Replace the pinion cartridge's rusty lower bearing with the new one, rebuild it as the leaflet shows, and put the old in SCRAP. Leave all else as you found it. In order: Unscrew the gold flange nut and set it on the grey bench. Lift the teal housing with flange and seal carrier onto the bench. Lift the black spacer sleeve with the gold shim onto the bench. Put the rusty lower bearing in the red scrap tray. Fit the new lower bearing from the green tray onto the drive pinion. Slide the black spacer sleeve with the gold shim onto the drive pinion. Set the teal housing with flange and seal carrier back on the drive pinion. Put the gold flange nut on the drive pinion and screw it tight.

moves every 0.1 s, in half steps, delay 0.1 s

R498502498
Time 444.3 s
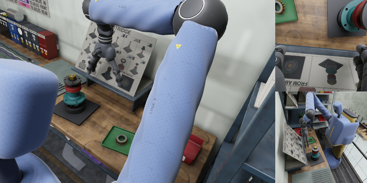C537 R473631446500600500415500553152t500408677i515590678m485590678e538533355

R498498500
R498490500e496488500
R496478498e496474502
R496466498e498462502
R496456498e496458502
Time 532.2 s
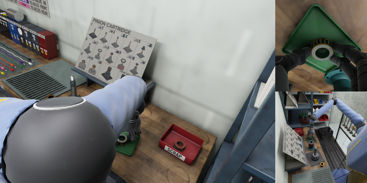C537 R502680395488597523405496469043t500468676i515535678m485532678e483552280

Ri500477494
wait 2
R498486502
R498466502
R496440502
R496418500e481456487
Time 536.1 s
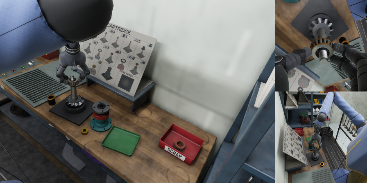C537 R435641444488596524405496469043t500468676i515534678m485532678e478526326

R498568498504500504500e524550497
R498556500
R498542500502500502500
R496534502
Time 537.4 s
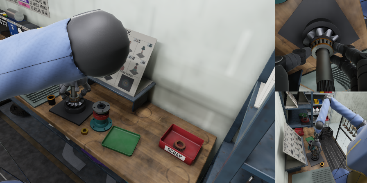C537 R435662444486595526405494468043t500468676i515534678m485532678e484540328

Rt500499500i500501500m500501500
Rt500498500i500503500m500503500
R496502500t500497500i500504500m500504500
Rt500491500i500508500m500509500
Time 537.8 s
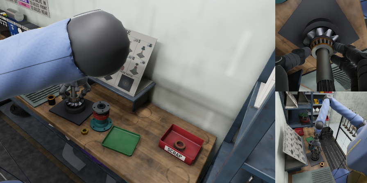C537 R435662444486595526405494468047t500465676i515537678m485534678e484540328

Rt500490500m500509500
R498502502t500493500i500504500
hold
hold
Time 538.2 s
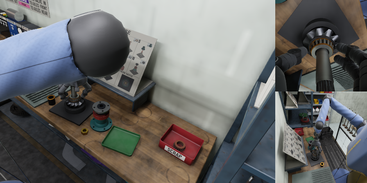C537 R435662444485595526405494468065t500456676i515544678m485542678e485540328

hold
hold
R498470502e489472488
R498436502t500504500i500496500m500496500e481450481
R496406502i500497500m500497500e475436471
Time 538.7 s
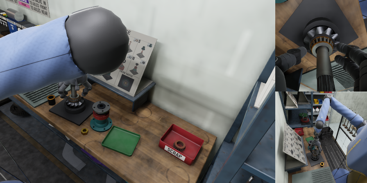C537 R435658444485595526405494468065t500456676i515543678m485543678e484539328

R496394500t500512498i500491499m500491499e472436467
R498386502t500503500i500498500m500498500e468432463
R494386502t500512498i500490499m500490499e466434468
R472398509498496500500t500496501i500501501m500501501e465438488
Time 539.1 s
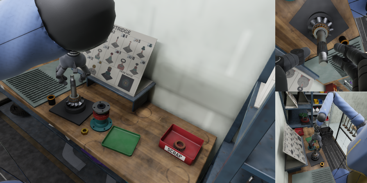C537 R435636444486595527405495468051t500464676i515537678m485537678e478525322

R445414517496490498500
R413446524492478494500
R391480529488468491500i500502500m500502500
R385516531486462491500e453456616
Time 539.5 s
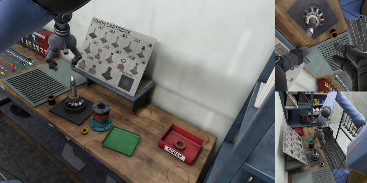C537 R422620447486597521409496458055t500461676i515538678m485538679e470512325

R393542529485460489500
R417574520487460489500
R445598513489460486500
R470614505489460486500e475522609
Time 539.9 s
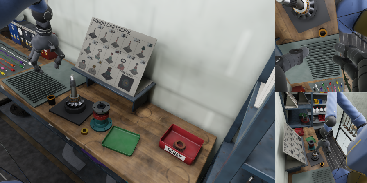C537 R401634451492599507427499432055t500460677i515538678m485538678e459507358

R486618505491462486500e477526601
R494612502493472488500e486536585
R496602500496482492500e497544566
R496582500500490496500e504540544
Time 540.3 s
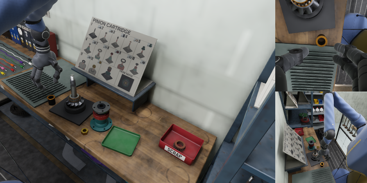C537 R400655452499600500442499418056t500460677i515538678m485538678e456512374

R498560500e507532526
R498532498e504518510
R498510500e504506498
R498500500e502500494
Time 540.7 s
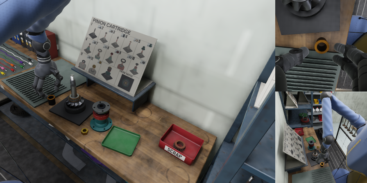C537 R400666452500600500445500417056t500460677i515538678m485538678e457519382

hold
R498506500
R498532502
R498558502
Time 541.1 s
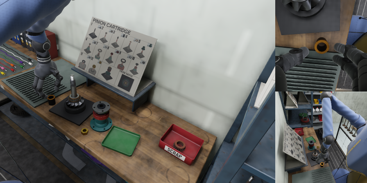C537 R400666452500600500445500417056t500460677i515538678m485538678e457520382

R496568502
R496558502
R496536500
R498512500500500498500
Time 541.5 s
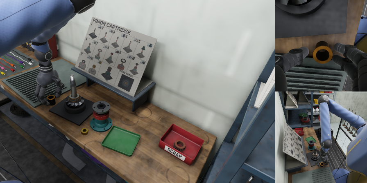C537 R400679452499600500445500417056t500460677i515538678m485538678e459529387

hold
Rt500504500i500496500m500495500
Rt500512500i500488500m500487500
Rt500512500i500488500
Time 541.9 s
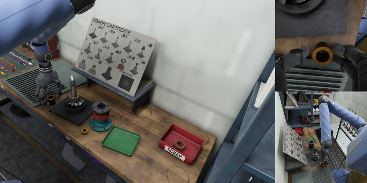C537 R400679452500600500445500417051t500462677i515536678m485536678e459530388

Rt500512500i500488500m500487500
Rt500502499i500498499m500497499
Rt500505498i500496498m500495498
Rt500510496i500492497m500492497
Rt500514496i500490498m500490497
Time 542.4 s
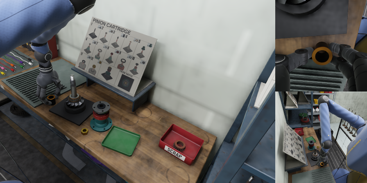C537 R400679452500600500445500417030t500473676i515526678m485525678e459530388

Ri500491498
Rt500513496i500490498m500490497
Ri500490497m500489497
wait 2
R498482500e495478488
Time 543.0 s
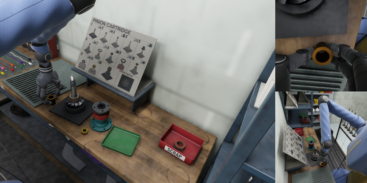C537 R400679452500600500445500417027t500475676i515525678m485524678e459530388

R498460500e493464478
R498436500e492450466
R496420500500504500500e490444458
R498408502500520500500e490440450
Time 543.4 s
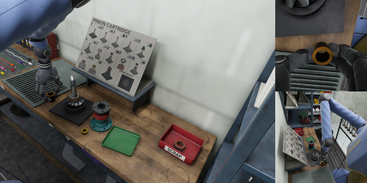C537 R400672452500600500445500417027t500475676i515525678m485524678e458524385

R498402502500540500500e492444448
R498400502500562500500e494450448
R498400502498576500500e496456450
R500402502498580502500e494460450
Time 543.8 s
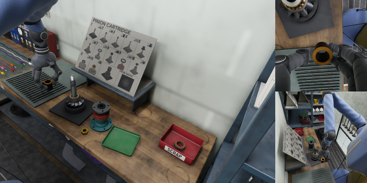C537 R400651452500600501424501435027t500475676i515525678m485524678e456512375

R502400502498582500500e494460448
R510404498498582500500e495464446
R522408495498582500500e499468444
R546422490500582500500e507476438
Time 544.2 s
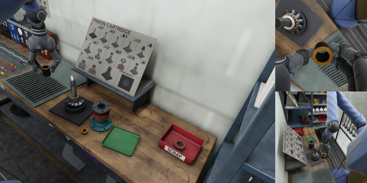C537 R402628452500600500400500496027t500475676i515525678m485524678e455502361

R567444483498580500500e517490435
R585468478498570500500e523502437
R591490480498554500500e525510443
R589502478500530498500e524510449
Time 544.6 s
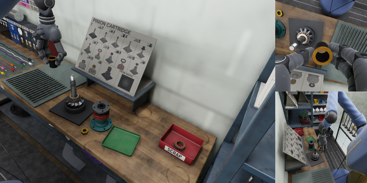C537 R415617448499600500410499544027t500475676i515525678m485524678e458502351

R579508480500510498500e518508457
R559514485
R538522490
R518516497
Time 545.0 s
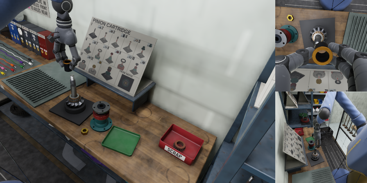C537 R432618444499600500417499556027t500475676i515525678m485524678e463505342

hold
hold
hold
hold
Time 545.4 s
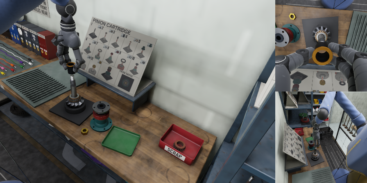C537 R435620444500600500417500555027t500475676i515525678m485524678e464506342

hold
R498522502
R500542502
R500550502
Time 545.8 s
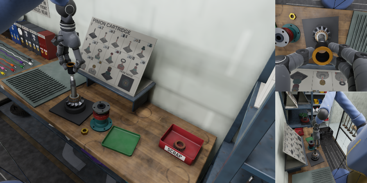C537 R435622444500600500417500555027t500475676i515525678m485524678e464507342

R498544502e510520510
R496542500e508518510
R494542500e510520510
R494546500
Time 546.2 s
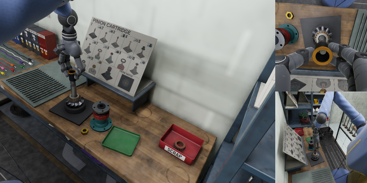C537 R435631444500600500417500555027t500475676i515525678m485524678e467512345

R498552500
R498552500
R498550502
R498552502e513526513
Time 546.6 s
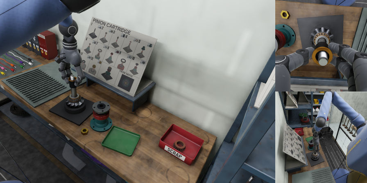C537 R435643444500600500417500555027t500475676i515525678m485524678e471520349

R498554500e511526514
R498550500
R498542500
R498526500
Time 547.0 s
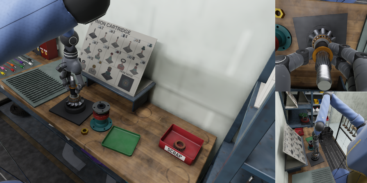C537 R435653444500600500417500555027t500475676i515525678m485524678e473524351

hold
hold
hold
R498502502t500509497i500492498m500492498
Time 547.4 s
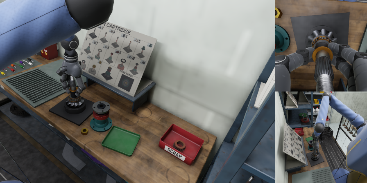C537 R435656444500600500417499555028t500474676i515525678m485524678e474527352

Rt500503499i500497499m500497499
Rt500499500i500501500m500501500
Rt500498500i500502500m500502500
Rt500497500i500503500m500503500
Rt500496500i500504500m500504500
R496502500t500488500i500513500m500513500
Ri500510500m500511500
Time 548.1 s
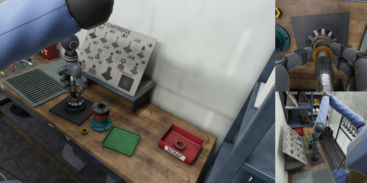C537 R435656444500600500417500555037t500470676i515529678m485528678e474527352

hold
hold
hold
hold
R498466502t500495500i500505500m500505500
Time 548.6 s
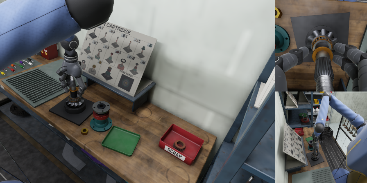C537 R435656444500600500417500555055t500460676i515538678m485538678e474527352

R498430502t500487501i500513500m500513500
R498398502t500479501i500520500m500520500e470432467
R498384500t500483500i500517500m500517500e462424464
R512378493i500511500m500511500e464428452
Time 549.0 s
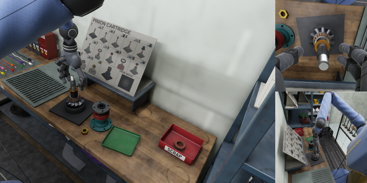C537 R435640444500600501417500555086t500444677i515553678m485553678e471519348

R529392483e473444441
R564428461500500502500e492468422
R591466444500500504500t500499500e508492410
R609494433500500504500e516510407
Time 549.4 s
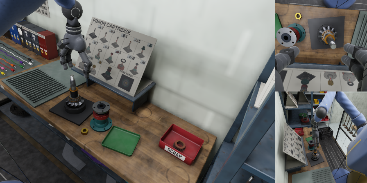C537 R444620438499600501417499555099t500439676i515560678m485560678e466507335

R609512433502500504500e518520415
R597538439
R582566448502500502500
R554594465
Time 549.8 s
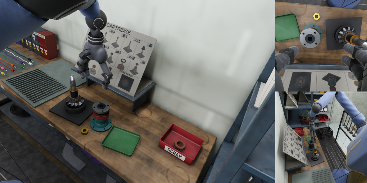C537 R467625424496600503417495555100t500438676i515560678m485560678e470511317

R531606481500500500500e534558490
R510592494e526546503
R498566500e520536501
R496536500e510520500
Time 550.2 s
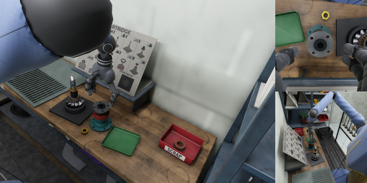C537 R473644421494600503417494555100t500438676i515560678m485560678e477523314

Re504506498
hold
hold
R498526500
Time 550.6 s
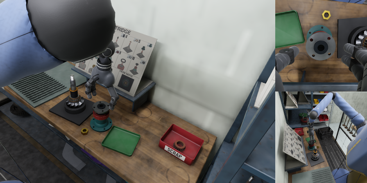C537 R473647420495600503417494555100t500438676i515560678m485560678e479526315

R498550498
R498568498e518540507
R498572500e518540509
R498574500e519542511
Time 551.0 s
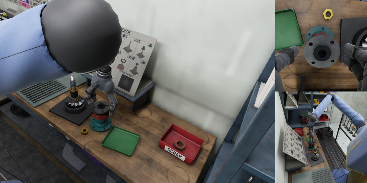C537 R474658420495600503417494555100t500438676i515560678m485560678e481531316

R496572502e517540511
R496562500
R498546500
R498524500
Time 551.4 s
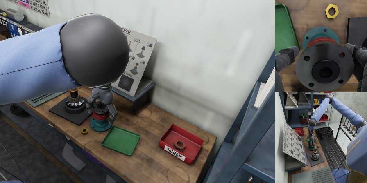C537 R474672420495600503417494555100t500438676i515560678m485560678e485541319

hold
R496500502
R496500502t500505500i500496500m500497500
Rt500513500i500488500m500489500
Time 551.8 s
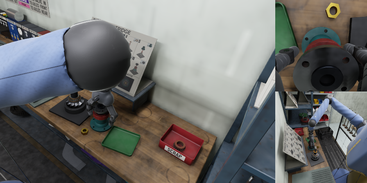C537 R473673420495600503417494555100t500438676i515560678m485560678e485542319

Ri500488500m500489500
Ri500488500m500489500
Rt500507500i500488500m500488500
Rt500511500i500488500m500488500
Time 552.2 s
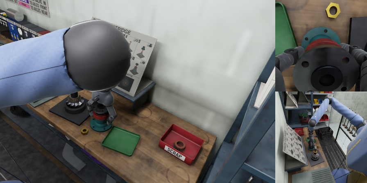C537 R474673420495600503417494555075t500451677i515547678m485548678e485542319

Rt500511500i500488500m500488500
Rt500512500i500498500
Rt500503499i500497499m500497499
Rt500511497i500490497m500490497
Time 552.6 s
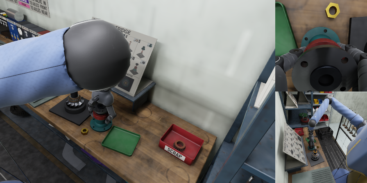C537 R473673420495600503417494555055t500461677i515539679m485539679e485542320

Rt500519494i500482495m500483495
Rt500522493i500480495m500480495
Rt500522494i500480496m500479496
Rm500480496
hold
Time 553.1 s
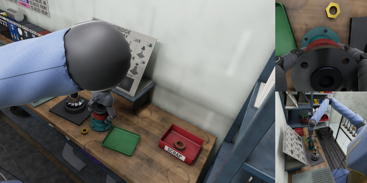C537 R473674420495600503417494555050t500464675i515536677m485537678e485542320

hold
R500478500
R500454500
R498422504e481450483
R496384504e473434479
R496370502e469430477
